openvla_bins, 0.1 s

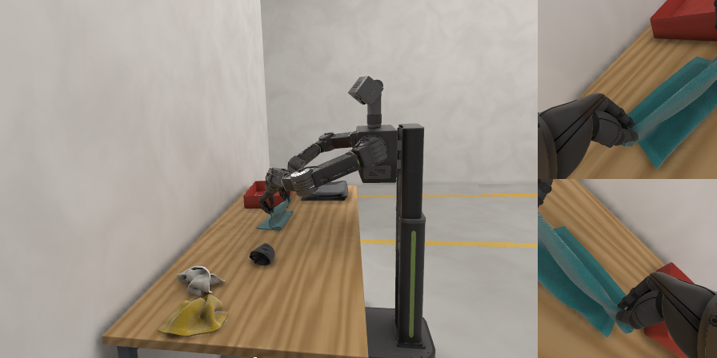R 96 106 2132, 23 96 17, -94 17 29, 0, tips 13 31 105, 19 44 106, 3 42 106, -11 39 102, -24 40 92. L 10 156 1930, 31 92 23, 86 -16 -49, 0, tips 13 -33 106, 19 -45 106, 4 -43 107, -10 -39 102, -23 -40 92. Base. Camera 676, -6 -97 -22

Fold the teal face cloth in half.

131 126 126 129 125 132 0 128 128 128 128 128 128 128 128 128 128 128 128 128 128 128 132 126 126 130 126 132 0 128 128 128 128 128 128 128 128 128 128 128 128 128 128 128 128 128 128
